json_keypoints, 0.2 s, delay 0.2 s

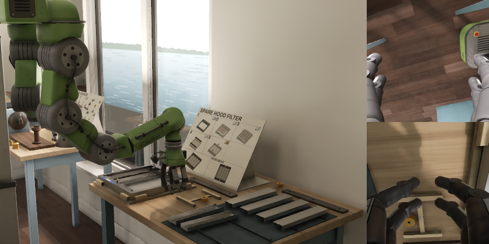R 480 -127 56, 0 1 -100, -6 100 1, 20, tips 18 -18 146, 18 18 146, -18 18 146, -18 -18 146. L 270 552 148, 0 0 -100, -23 -97 0, 126, tips 18 74 147, 18 -74 147, -18 -74 147, -18 74 147. Base. Camera -323 -1514 626, 51 84 -20, 85 -52 0
{"right": {"points": [479.6, -127.5, 175.9, 480.8, -146.7, 55.7, 478.4, -106.4, 56.0], "thumb": [18.4, -18.2, 146.0], "index": [18.4, 18.1, 146.3], "middle": [-18.4, 18.0, 146.1], "ring": [-18.4, -17.7, 146.0]}, "left": {"points": [269.4, 552.5, 268.2, 252.7, 481.4, 148.2, 286.4, 623.5, 148.2], "thumb": [18.4, 74.0, 146.6], "index": [18.4, -74.1, 146.5], "middle": [-18.4, -74.1, 146.5], "ring": [-18.4, 74.1, 146.5]}, "base": [0.0, 0.0, 0.000]}

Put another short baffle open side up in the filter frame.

{"right": {"points": [481.4, -226.1, 176.4, 482.2, -245.9, 56.4, 480.5, -205.7, 56.4], "thumb": [18.4, -18.3, 146.0], "index": [18.4, 18.7, 146.3], "middle": [-18.4, 18.1, 146.0], "ring": [-18.4, -18.5, 146.0]}, "left": {"points": [269.6, 552.5, 268.2, 252.9, 481.5, 148.1, 286.5, 623.6, 148.2]}, "base": [0.0, 0.1, 0.000]}
